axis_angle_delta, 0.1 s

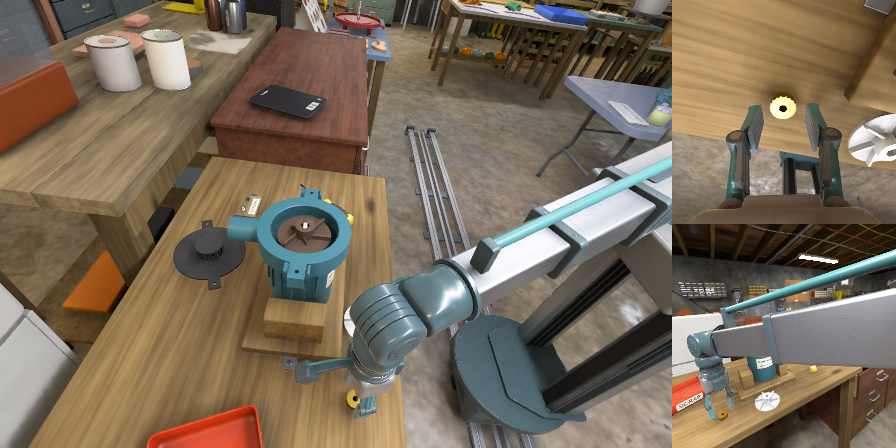R 688 358 37, 0 0 -100, 28 -96 0, 45. Base. Camera 777 561 607, -4 -73 -69, -99 -5 11

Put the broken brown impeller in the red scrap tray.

position: 0.7 -1.2 5.5; rotation: 0.14 -0.90 -0.41 3.7
